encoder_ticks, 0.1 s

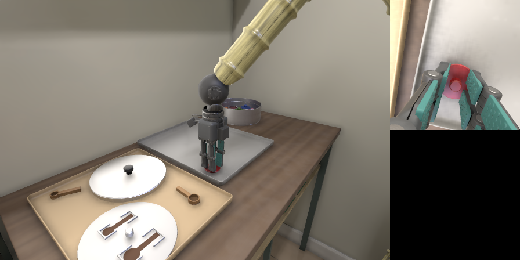R joints 142 -6 16 103 -7 -39 43, 721 -32 33, 0 1 -100, -36 -93 0, 25. Torso joints 478. Base. Camera 547 555 408, 34 -85 -40, -93 -36 -1
3668,1976,2228,3222,1970,1600,2534,25,478,0,0,2048

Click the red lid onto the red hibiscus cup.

3668,1976,2228,3221,1970,1599,2534,0,478,0,0,2048
